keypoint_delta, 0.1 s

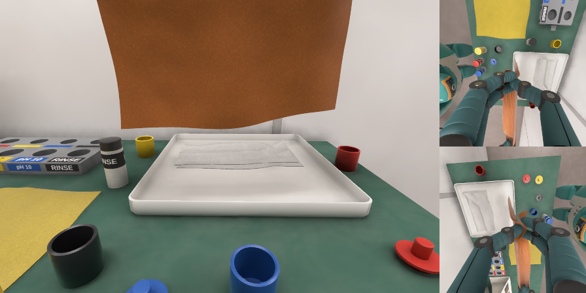R 95 -141 236, 0 100 0, -3 0 -100, 0, tips 0 7 140, 12 21 146, -12 20 146. L -103 -140 224, -1 100 0, 2 0 100, 0, tips 0 4 141, 12 -2 144, -12 -4 145. Base. Head 0 20. Camera 1002, 0 34 94, 100 0 0

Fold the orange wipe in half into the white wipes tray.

R500500500t500519485i500476491m500479491 L500500500t500480487i500519489m500521488 B501490500
